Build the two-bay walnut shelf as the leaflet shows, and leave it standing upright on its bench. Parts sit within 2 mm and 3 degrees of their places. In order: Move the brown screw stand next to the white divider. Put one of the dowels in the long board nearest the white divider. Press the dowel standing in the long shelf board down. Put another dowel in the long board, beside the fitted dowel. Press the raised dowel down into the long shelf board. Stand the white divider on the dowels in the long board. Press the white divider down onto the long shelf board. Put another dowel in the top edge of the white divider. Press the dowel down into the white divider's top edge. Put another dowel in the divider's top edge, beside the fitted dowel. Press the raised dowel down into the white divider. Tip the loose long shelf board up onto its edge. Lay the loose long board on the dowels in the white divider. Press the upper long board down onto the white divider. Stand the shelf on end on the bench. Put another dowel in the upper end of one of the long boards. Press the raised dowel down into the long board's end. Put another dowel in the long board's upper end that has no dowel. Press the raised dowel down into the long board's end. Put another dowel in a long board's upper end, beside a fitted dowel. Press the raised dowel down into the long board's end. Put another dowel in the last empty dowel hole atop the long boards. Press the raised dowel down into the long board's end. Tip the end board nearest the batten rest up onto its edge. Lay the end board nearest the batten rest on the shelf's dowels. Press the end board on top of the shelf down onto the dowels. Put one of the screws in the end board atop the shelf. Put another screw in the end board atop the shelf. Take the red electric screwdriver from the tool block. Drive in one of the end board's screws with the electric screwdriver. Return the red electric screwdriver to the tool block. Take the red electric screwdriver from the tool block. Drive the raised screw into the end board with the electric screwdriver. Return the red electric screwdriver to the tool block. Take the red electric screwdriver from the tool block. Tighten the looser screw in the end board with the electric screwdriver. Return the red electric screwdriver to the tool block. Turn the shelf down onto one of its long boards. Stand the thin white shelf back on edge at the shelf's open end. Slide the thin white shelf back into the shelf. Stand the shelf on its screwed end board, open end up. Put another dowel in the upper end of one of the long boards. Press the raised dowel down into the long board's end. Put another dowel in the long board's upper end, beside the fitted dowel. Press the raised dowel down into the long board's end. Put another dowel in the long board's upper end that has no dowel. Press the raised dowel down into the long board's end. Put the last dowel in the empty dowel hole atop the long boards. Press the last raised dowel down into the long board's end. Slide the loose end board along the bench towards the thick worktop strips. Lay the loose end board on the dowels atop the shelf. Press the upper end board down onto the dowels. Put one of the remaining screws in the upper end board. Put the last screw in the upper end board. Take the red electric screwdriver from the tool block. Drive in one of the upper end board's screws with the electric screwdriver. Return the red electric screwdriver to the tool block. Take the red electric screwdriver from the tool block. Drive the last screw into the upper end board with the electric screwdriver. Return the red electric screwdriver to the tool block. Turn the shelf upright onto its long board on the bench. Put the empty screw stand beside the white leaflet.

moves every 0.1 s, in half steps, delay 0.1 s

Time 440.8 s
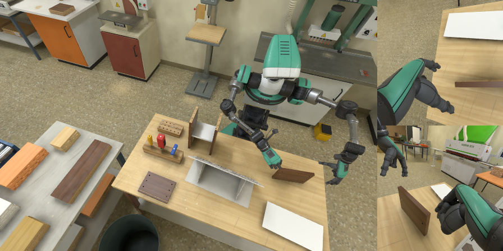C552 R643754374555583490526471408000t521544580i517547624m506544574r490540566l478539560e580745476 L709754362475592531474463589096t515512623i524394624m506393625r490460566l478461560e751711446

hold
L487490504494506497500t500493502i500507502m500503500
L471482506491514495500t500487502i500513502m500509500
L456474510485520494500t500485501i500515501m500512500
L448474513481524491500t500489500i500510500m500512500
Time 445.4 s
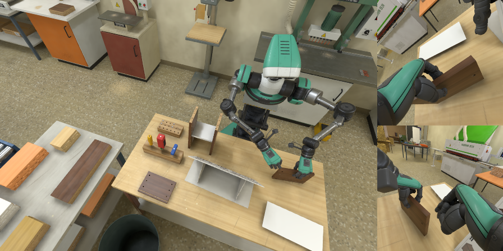C552 R643754374555583490526471408000t521544580i517547624m506544574r490540566l478539560e580745476 L676773368501600499516501599012t515468624i523441625m506441625r490459566l479461560e748714443

Lt508448466i495526486m498523485
Lt508450467m498523486r500500497l501500497
Li493527486m497524486r500500497
Ll501500497
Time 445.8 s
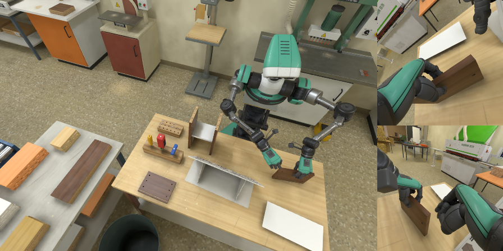C552 R643754374555583490526471408000t521544580i517547624m506544574r490540566l478539560e580745476 L676773368501600499516501599009t515466624i524442625m507441624r490459562l479461556e748714443

Lr500500497
L500498500
L500484500m498525485r499500497l500499498
L500468500e497484504
L500454500
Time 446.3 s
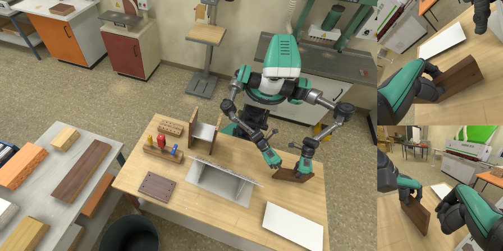C552 R643754373555583490526471408000t521544580i517547624m506544574r490540566l478539560e580745476 L676771368501600499516500599009t515465624i524441625m506441625r490460558l479460553e748712444

L500450502r500499498l500499499
L500452500
L500462500
L498476500r500498499l500499499
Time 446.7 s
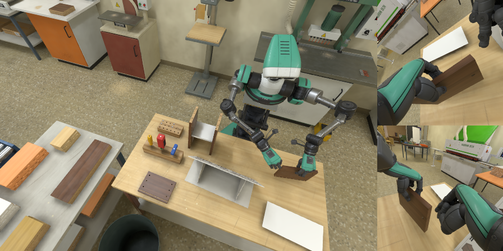C552 R643754374555583490526471408000t521544580i517547624m506544574r490540566l478539560e580745476 L676762368501600499516501599009t515465624i524441625m506441625r490459557l479459552e748710444

hold
hold
hold
R502472500 L500478502
